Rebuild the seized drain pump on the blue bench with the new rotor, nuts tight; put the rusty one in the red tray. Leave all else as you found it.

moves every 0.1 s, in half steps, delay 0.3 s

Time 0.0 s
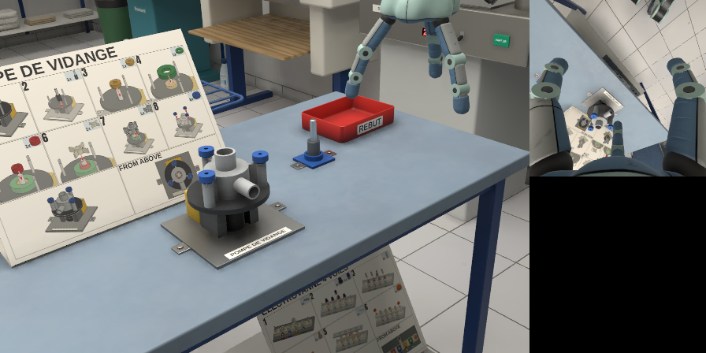C526 R545566442500600500446501416142t500418647i571541647m429541647e609503383

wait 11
R500502500e500494500
Re500488500
Re500482500
Re499476502
Re499472502
Re499468502
Re498466504
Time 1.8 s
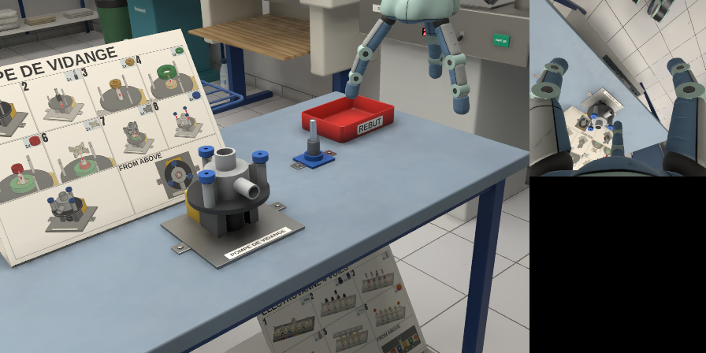C526 R545566442500600500446501416142t500418647i571541647m429541647e609501383

Re496464503
Re495464504
Re495462504
Re495460504
R499502502e495460506
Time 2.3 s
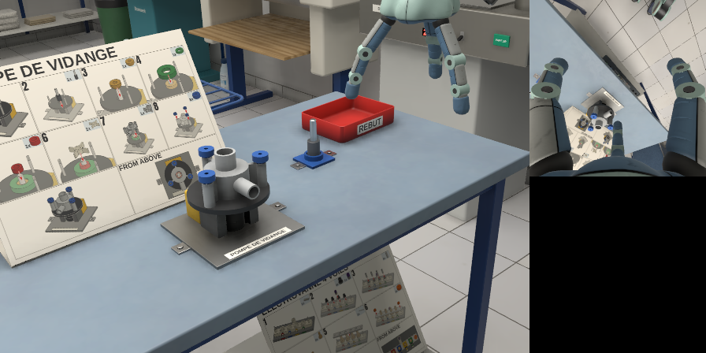C526 R545567442501600500446501416142t500418647i571541647m429541647e608492384

Re492460507
Re492460507
Re492462507
R500498500e493468505
Re495472506
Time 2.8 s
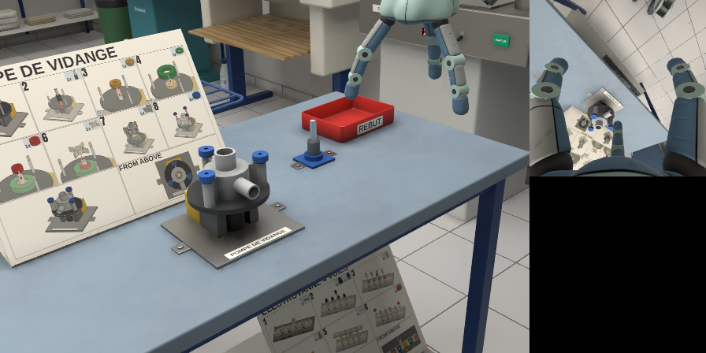C526 R545567442501600500447500416142t500418647i571541647m429541647e607482385

Re495478504
hold
R500498500e497490501
hold
hold
